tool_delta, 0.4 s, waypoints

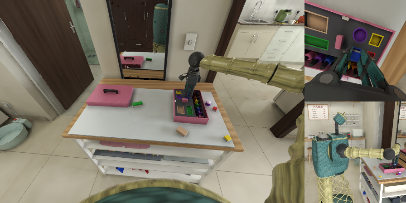R 247 517 649, 0 100 -1, 11 1 99, 25. Base. Head -7 43. Camera 618, 0 68 73, 100 0 0

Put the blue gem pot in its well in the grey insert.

R499499507500500500492 B500500500
